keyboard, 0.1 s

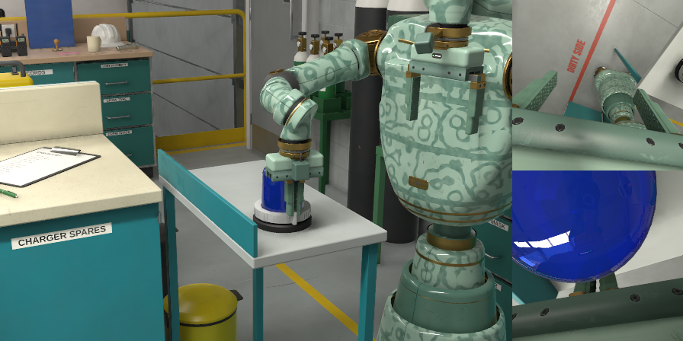R 78 500 1317, 0 100 0, 95 0 31, 6. L 304 252 1079, 0 100 0, -61 0 79, 110. Base. Camera 1435, 0 30 95, 100 0 0

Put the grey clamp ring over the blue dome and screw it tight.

R> x6
